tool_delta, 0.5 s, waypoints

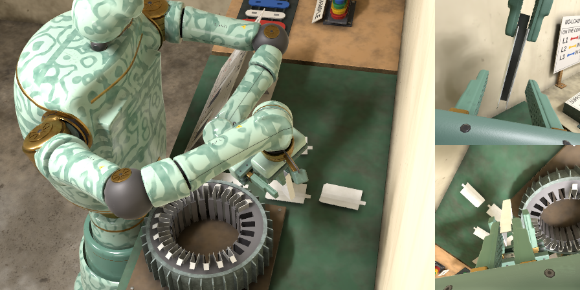R 74 1103 960, 14 96 24, -74 26 -62, 14. L 71 1166 992, 66 3 -75, -73 25 -63, 50. Base. Camera 1448, -5 72 69, 100 6 0

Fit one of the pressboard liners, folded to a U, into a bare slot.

R494508506498502499497 L500491469500500500532 B500500500
